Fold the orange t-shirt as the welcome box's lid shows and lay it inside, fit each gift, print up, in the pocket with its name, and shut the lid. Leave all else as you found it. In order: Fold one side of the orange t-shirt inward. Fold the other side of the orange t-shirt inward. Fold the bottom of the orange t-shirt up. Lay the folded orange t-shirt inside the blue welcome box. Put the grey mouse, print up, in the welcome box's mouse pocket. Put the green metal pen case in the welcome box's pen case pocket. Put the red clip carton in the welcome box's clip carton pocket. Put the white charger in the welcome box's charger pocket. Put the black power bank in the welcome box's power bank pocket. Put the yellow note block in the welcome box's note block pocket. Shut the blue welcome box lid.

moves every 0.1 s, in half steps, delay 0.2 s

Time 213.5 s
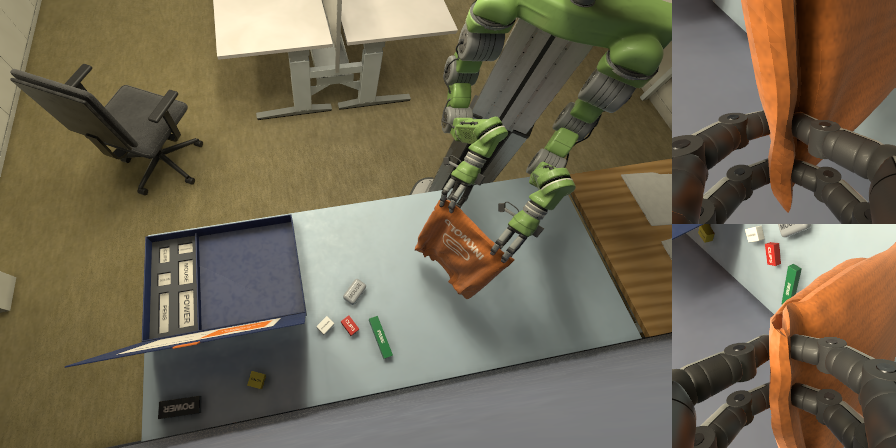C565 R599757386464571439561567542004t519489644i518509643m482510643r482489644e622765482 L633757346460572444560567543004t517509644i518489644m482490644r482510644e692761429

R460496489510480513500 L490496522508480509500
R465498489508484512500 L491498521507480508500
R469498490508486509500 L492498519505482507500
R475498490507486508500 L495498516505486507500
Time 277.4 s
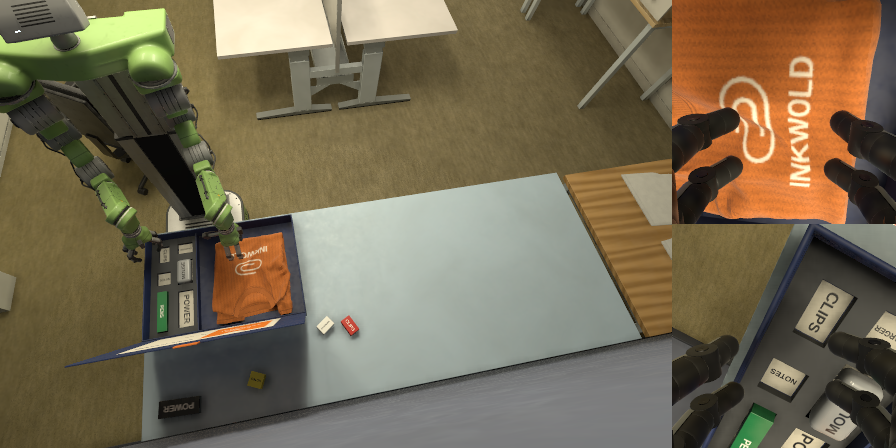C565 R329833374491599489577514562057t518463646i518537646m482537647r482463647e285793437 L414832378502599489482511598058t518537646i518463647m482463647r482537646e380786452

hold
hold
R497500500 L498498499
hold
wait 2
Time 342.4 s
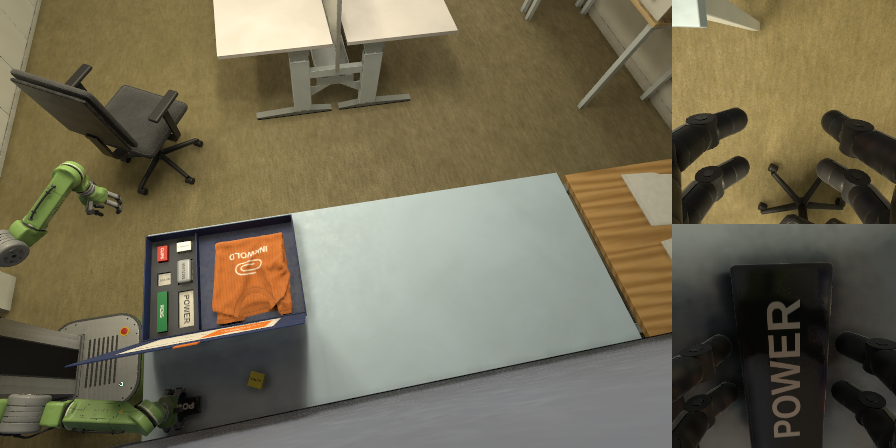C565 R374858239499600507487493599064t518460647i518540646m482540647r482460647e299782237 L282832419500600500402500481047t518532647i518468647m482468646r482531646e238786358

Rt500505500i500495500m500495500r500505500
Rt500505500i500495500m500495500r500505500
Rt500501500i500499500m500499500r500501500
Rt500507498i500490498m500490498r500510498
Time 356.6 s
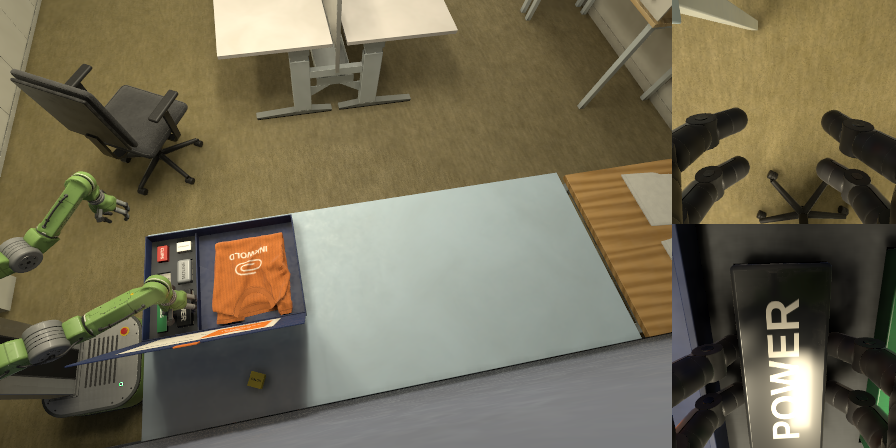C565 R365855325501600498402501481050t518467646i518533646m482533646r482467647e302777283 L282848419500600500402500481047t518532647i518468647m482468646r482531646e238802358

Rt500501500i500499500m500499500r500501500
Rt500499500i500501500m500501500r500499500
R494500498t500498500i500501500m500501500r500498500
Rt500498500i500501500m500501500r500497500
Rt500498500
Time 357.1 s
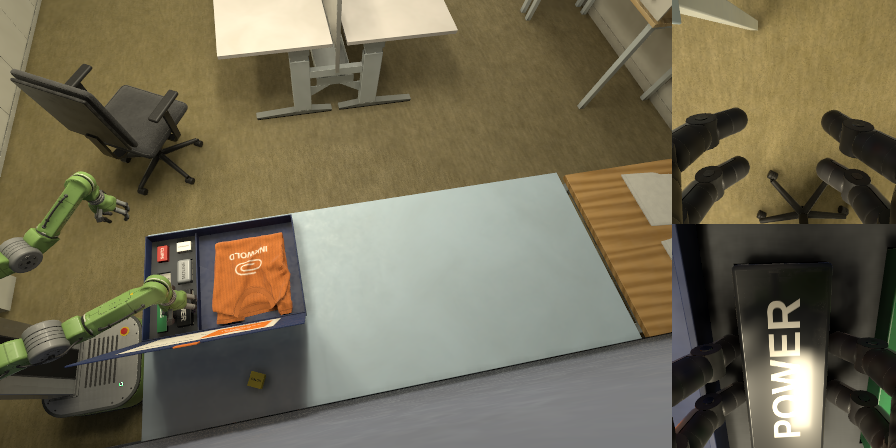C565 R365855325501600498402501482055t518465647i518536647m482536647r482466647e302777283 L282848419500600500402500481047t518532647i518468647m482468646r482531646e238802358

Rr500497500
hold
Rr500497500
Rr500496500
R495494496
R495486496
R497476497
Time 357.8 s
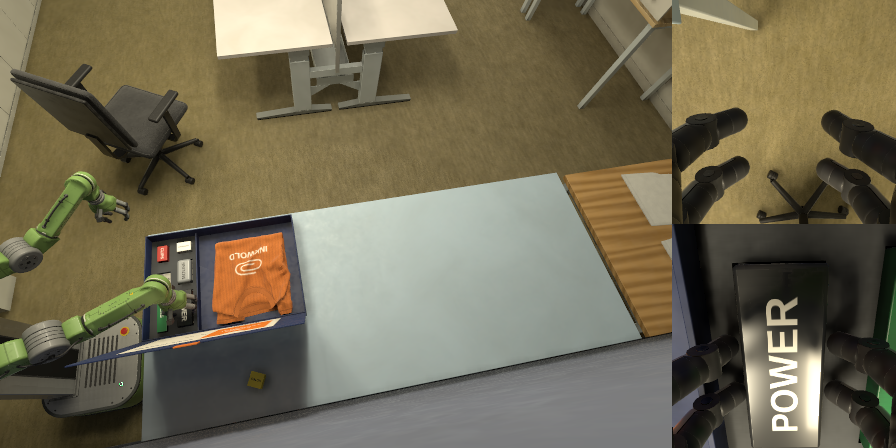C565 R365855325501600498402501482057t518463647i518536647m482536647r482464647e302777283 L282848419500600500402500481047t518532647i518468647m482468646r482531646e238802358

R494466498r500500499
R490460497500502500500t500499500i500501500m500501500
R486456499502508501500r500501500
R481454498502512501500t500499500i500502500m500502500r500499501
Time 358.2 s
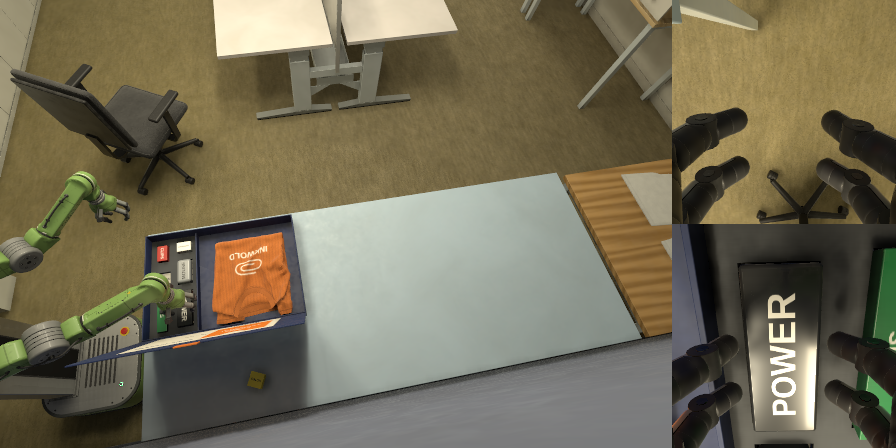C565 R364849325501600498402500482057t518463647i518536647m482536647r482462646e300778282 L282848419500600500402500481047t518532647i518468647m482468646r482531646e238802358

R474454497502512501500t500499500
R468458498502512501500t500499500r500499500
R468464498502510501500i500501500m500501500
R471472497502508501500
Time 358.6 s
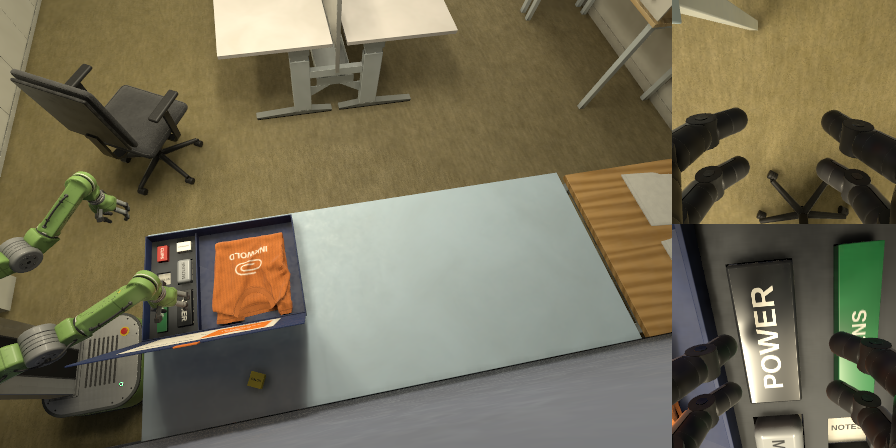C565 R360840325501600499400501490060t518462647i518538647m482538647r482461647e296781280 L282848419500600500402500481047t518532647i518468647m482468646r482531646e238802358

R477480497502506501500
R484488497500504500500
R491494498
hold
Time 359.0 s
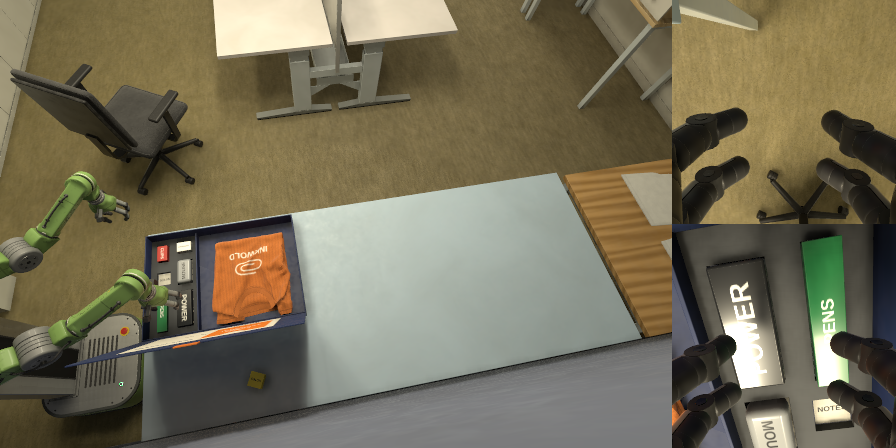C565 R355835325501600500400501495061t518462647i518538647m482538647r482461647e293782279 L282848419500600500402500481047t518532647i518468647m482468646r482531646e238802358

hold
R488498496500504500500
R476498491501510498500
R460500486501514496500
R450502483502518494500
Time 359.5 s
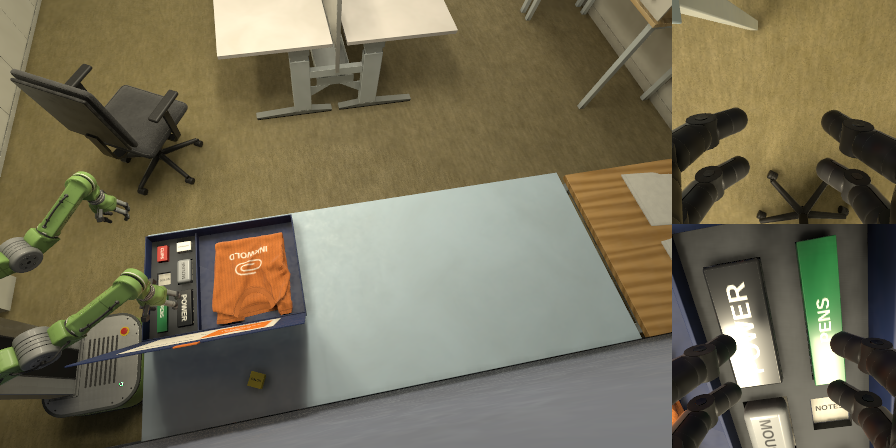C565 R353835325501600500400501497061t518462647i518538647m482538647r482461647e291784278 L282848419500600500402500481047t518532647i518468647m482468646r482531646e238802358

R440502479503524493500
R435502476503528493500
R433504471502528491500
R437506470502528491500t500499500i500501500m500501500
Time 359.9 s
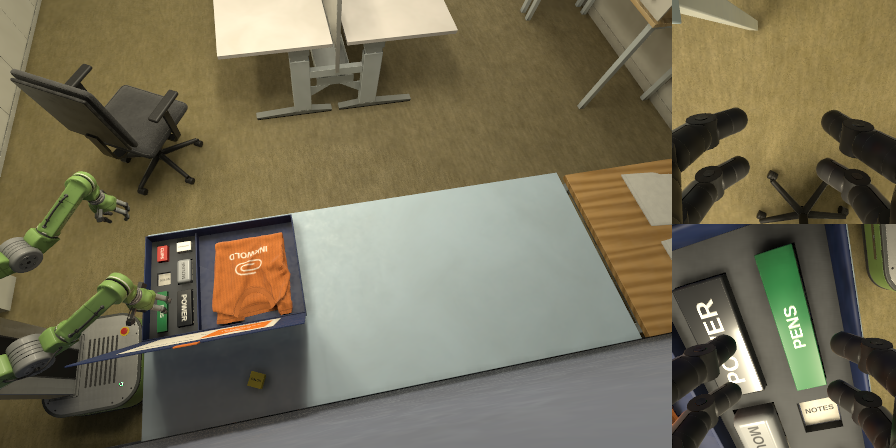C565 R343835321506600502401506512061t518462647i518538647m482538647r482461647e279793272 L282848419500600500402500481047t518532647i518468647m482468646r482531646e238802358

R440508469502528494500
R442510466504528498500
R445512460503530500500
R447516454502530501500i500501500m500501500r500499500
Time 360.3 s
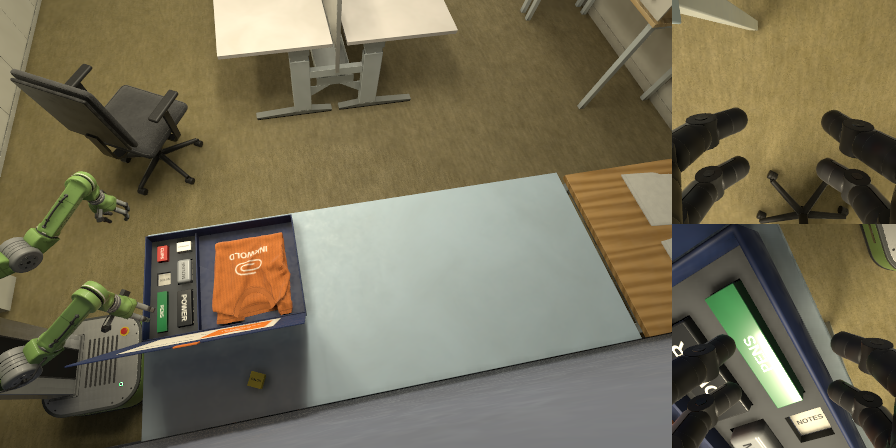C565 R330837315512599502406511532062t518461647i518539647m482539647r482461647e267801264 L282848419500600500402500481047t518532647i518468647m482468646r482531646e238802358

R449520448503530503500
R454522445503530503500
R461524443503530503500
R468526441503530503500t500499500i500501500m500501500r500499500
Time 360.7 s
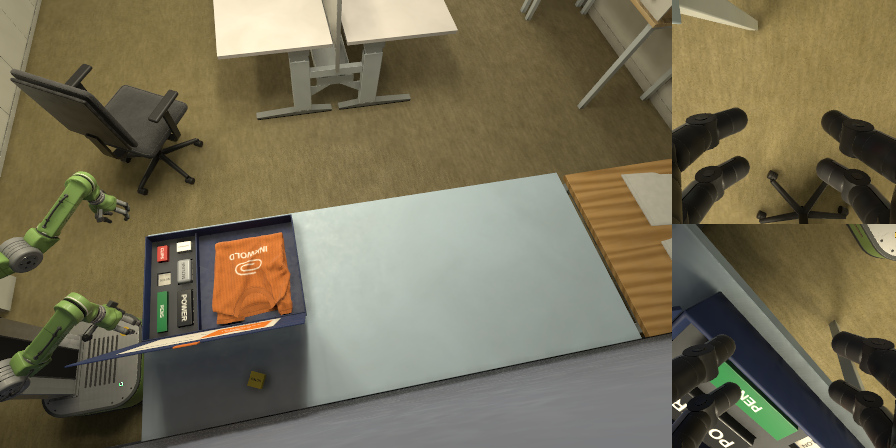C565 R320840306513599503415510551062t518461647i518539646m482539646r482461647e257807255 L282848419500600500402500481047t518532647i518468647m482468646r482531646e238802358

R477528440502530504500
R482532439502528504500t500499500r500499500e467508468 Le500502500
R488536439501528506500
R490540433501528506500t500499500i500501500m500501500r500499500
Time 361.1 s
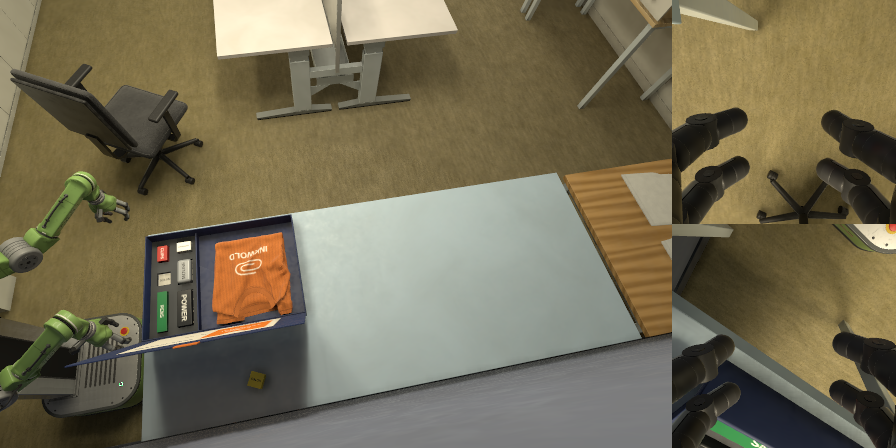C565 R314846294511599502428507569064t518460647i518540646m482540646r482460647e249810247 L282848419500600500402500481047t518532647i518468647m482468646r482531646e238802358

R494542428501530506500
R498538426502530504500t500499500i500501500m500501500r500499500
R502530427501530506500i500501500
R507520428499528504500t500499500i500501500m500501500r500499500
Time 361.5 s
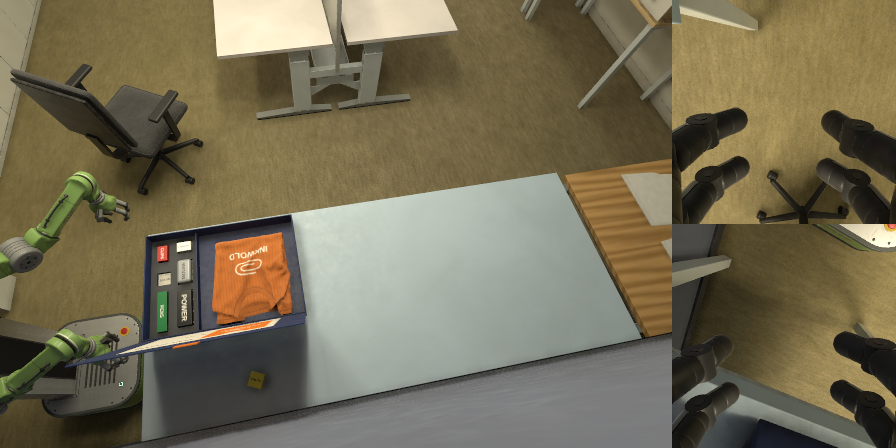C565 R313854280508600502443503582065t518459647i518541646m482541646r482460647e243813241 L282848419500600500402500481047t518532647i518468647m482468646r482531646e238802358

R516508426500528503500i500501500r500499500
R523498424501530498500t500499500i500501500m500502500r500498500
R533488421501530498500i500501500m500501500r500499500
R542484423501530498500t500499500i500501500m500501500r500499500
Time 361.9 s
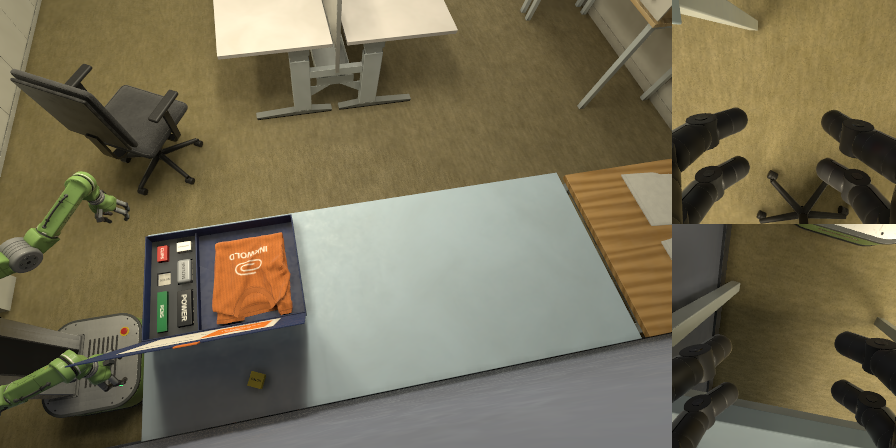C565 R315858265505600502462500592067t518458647i518541646m482541646r482459647e241814240 L282848419500600500402500481047t518532647i518468647m482468646r482531646e238802358

R548480428501530498500i500501500m500501500r500499500
R549480439500528497500
R550478458498526496500
R551480472498524496500
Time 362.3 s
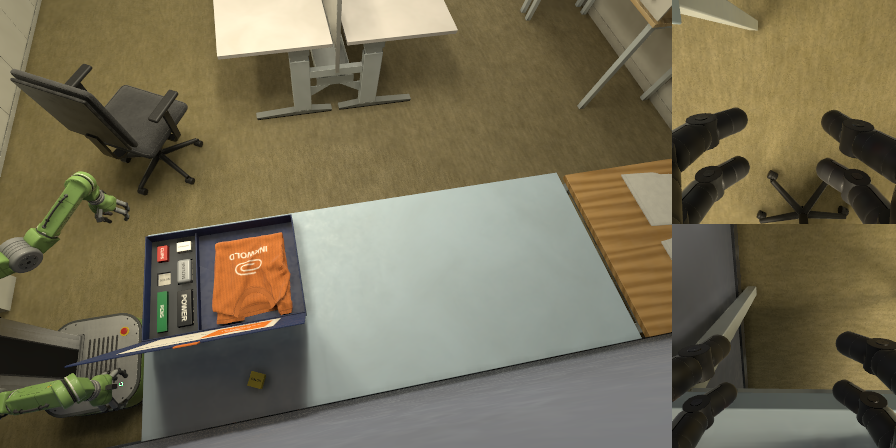C565 R324854250506600502482499598068t518458647i518542646m482542646r482458647e248813241 L282848419500600500402500481047t518532647i518468647m482468646r482531646e238802358

R558478483498520496500
R568476489499518494500
R578474496499518494500
R585474500499520494500
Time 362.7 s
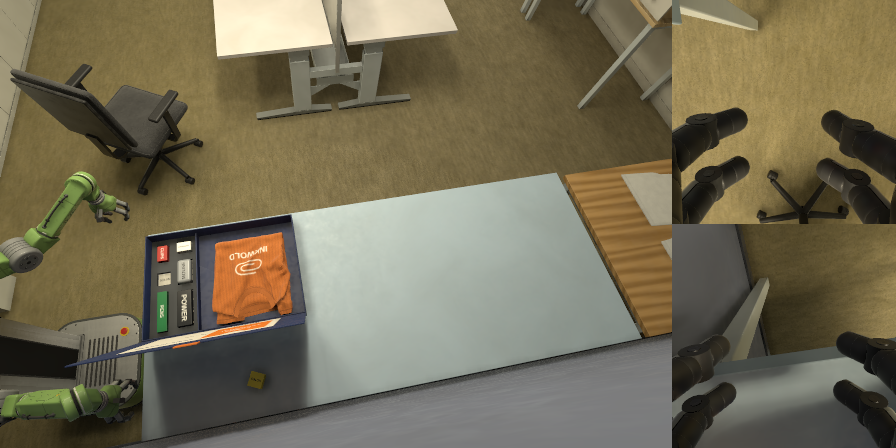C565 R336850244509600500499500600069t518458647i518542646m482543646r482457647e259811241 L282848419500600500402500481047t518532647i518468647m482468646r482531646e238802358

R581476504499518494500
R575478509499514494500
R558482511499510494500
R541486507499508494500
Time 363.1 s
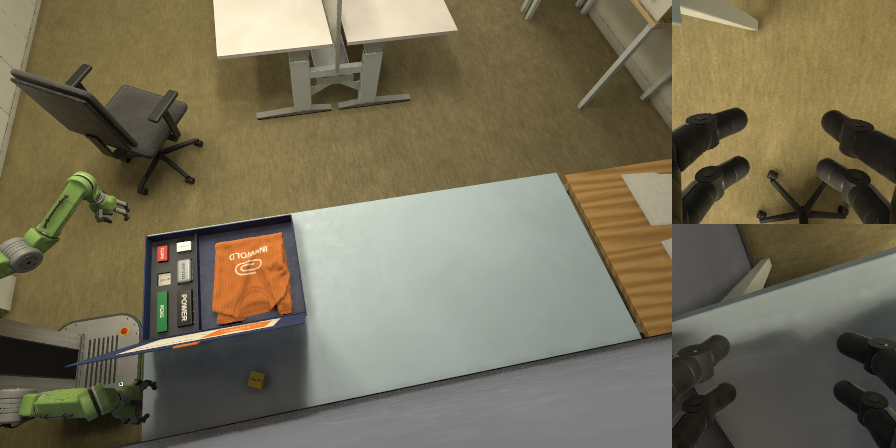C565 R353846245512599499512500599069t518458647i518542646m482543646r482457647e275807242 L282848419500600500402500481047t518532647i518468647m482468646r482531646e238802358

R519492505
hold
hold
R497500497500500500500
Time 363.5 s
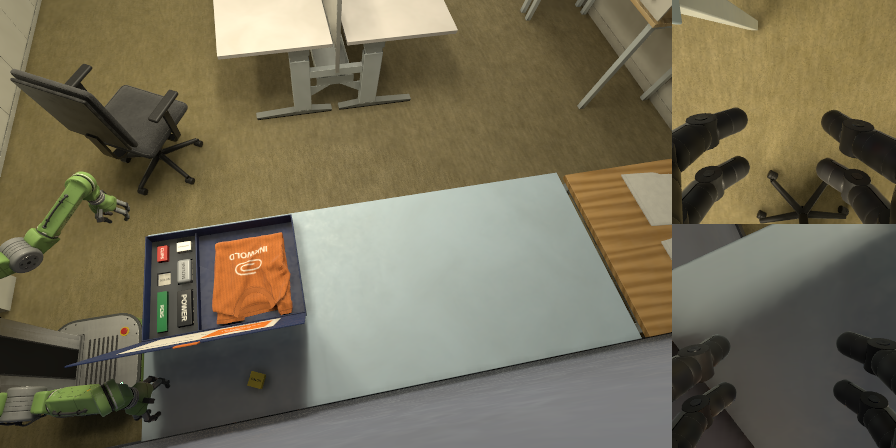C565 R361843246514599498516500599069t518458647i518542646m482543646r482457647e279805243 L282848419500600500402500481047t518532647i518468647m482468646r482531646e238802358

hold
hold
B506499500
R498498499 B516497500
B528496500
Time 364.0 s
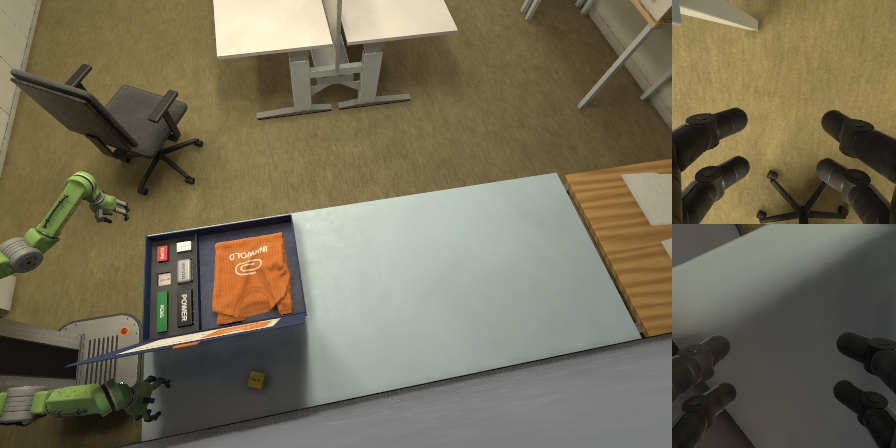C565 R361843246514599498516500599069t518458647i518542646m482543646r482457647e280805243 L282848419500600500402500481047t518532647i518468647m482468646r482531646e239802358

B538494500
B546493500
B552491499
B554491499
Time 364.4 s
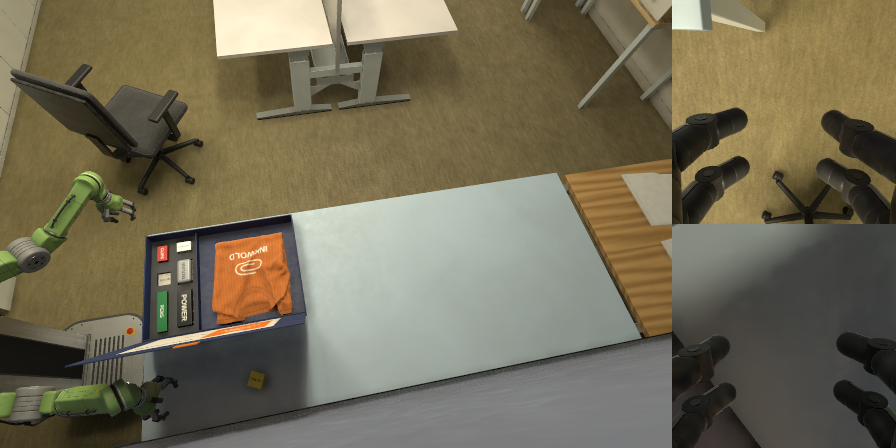C565 R373843246514599498516500599069t518458647i518542646m482543646r482457647e295805243 L294848419500600500402500481047t518532647i518468647m482468646r482531646e253802358

B553491500
B549492500
B543493500
B535494500
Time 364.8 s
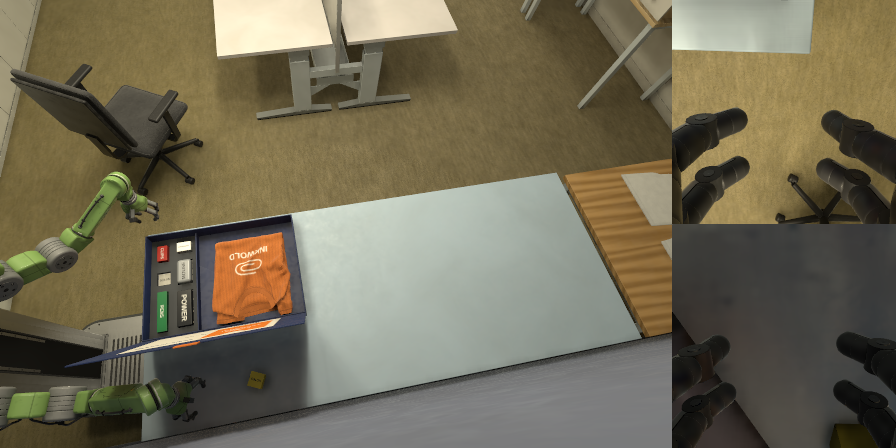C565 R397844246514599498517500599069t518458647i518542646m482543646r482457647e317805243 L318848419500600500402500481047t518532647i518468647m482468646r482531646e275802358

B525496500
B513498500
hold
hold
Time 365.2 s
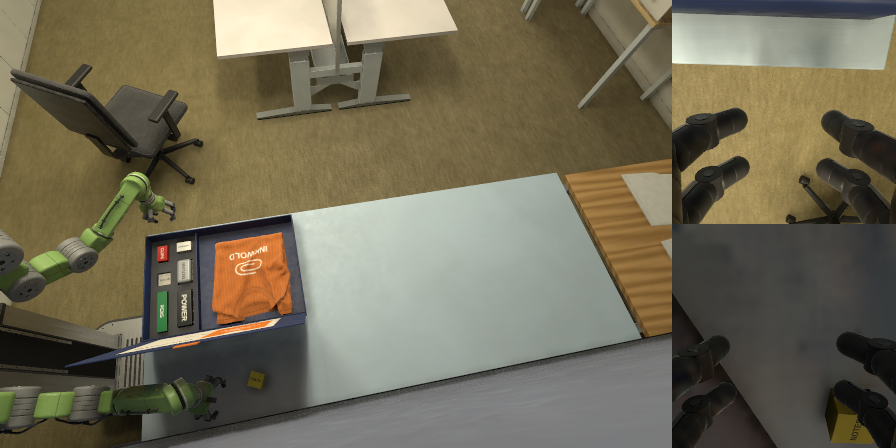C565 R410844246513599498517500599069t518458647i518542646m482543646r482457647e328805243 L332848419499600500402500481047t518532647i518468647m482468646r482531646e287802358

hold
hold
hold
hold
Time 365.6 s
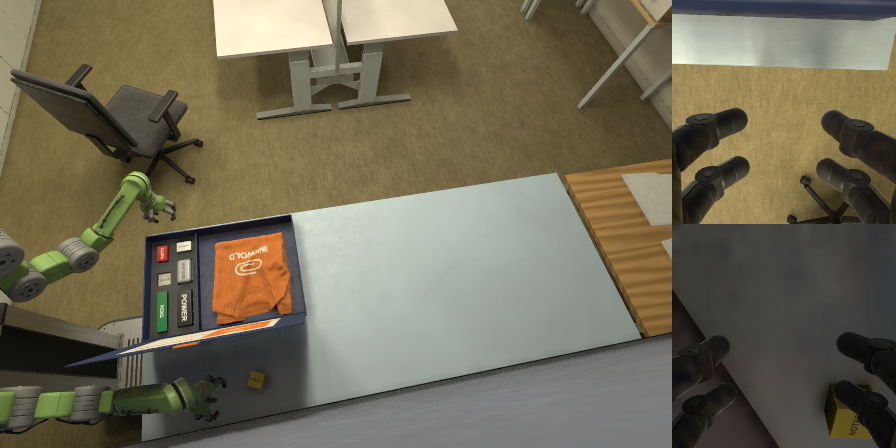C565 R409843247514599498517500599069t518458647i518542646m482543646r482457647e328805243 L330847419500600500402500481047t518532647i518468647m482468646r482531646e287802358

hold
hold
R497498500
R508498506
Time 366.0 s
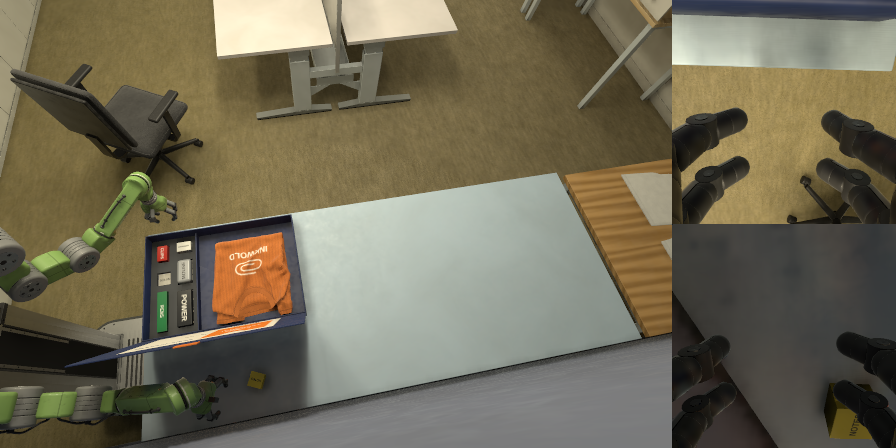C565 R410843247514599498517500599069t518458647i518542646m482543646r482457647e328805243 L331848419500600500402500481047t518532647i518468647m482468646r482531646e287802358

R521500515500502497500
R535500523
R544498531499502494500
R552496534498504493500
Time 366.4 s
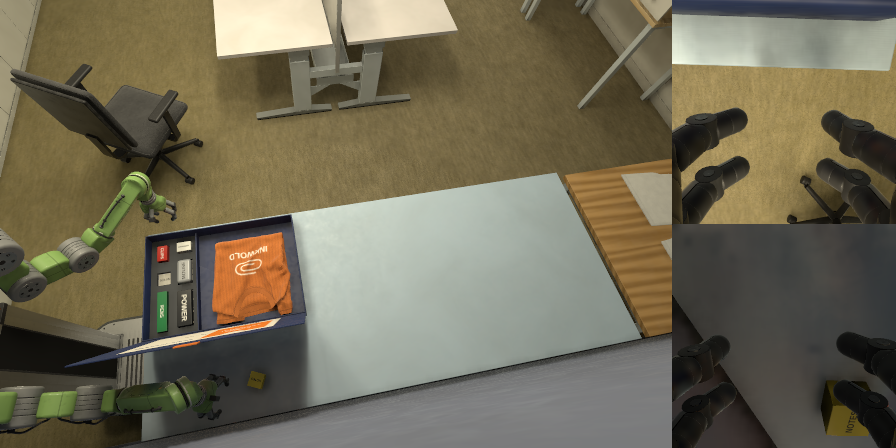C565 R413844249515599497517500598069t518458647i518542646m482543646r482457647e331804244 L331848419500600500402500481047t518532647i518468647m482468646r482531646e287802358

R554498536499504492500
R553498533499504492500
R550500527499504492500
R546500522499504492500
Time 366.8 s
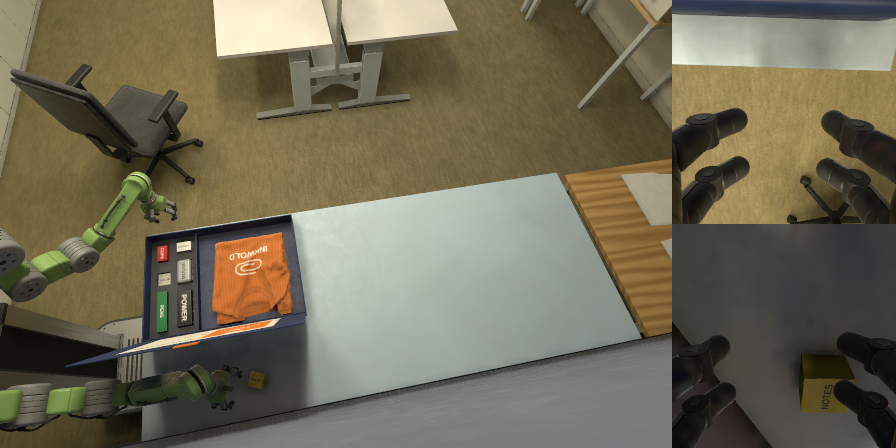C565 R424844256518598496520501598069t518458647i518542646m482543646r482457647e340800248 L331848419500600500402500481047t518532647i518468647m482468646r482531646e287802358

R543504517501504493500
R537516512501504493500
R531532507t500501500i500499500m500499500r500501500
R524542502t500505500i500493500m500493500r500507500
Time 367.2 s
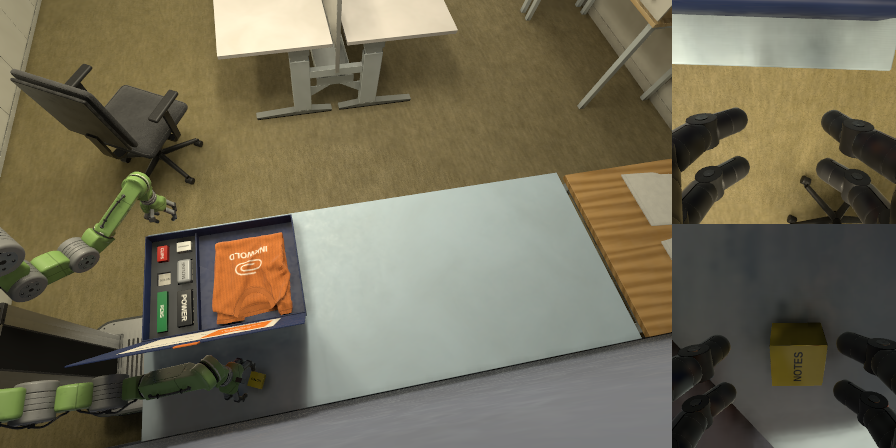C565 R434844261522597495523500597069t518458647i518542646m482543646r482457647e346797251 L331848419500600500402500481047t518532647i518468647m482468646r482531646e287802358

R517542498t500501500i500499500m500498500r500502500
R508536496
R504526495m500502500r500498500
hold
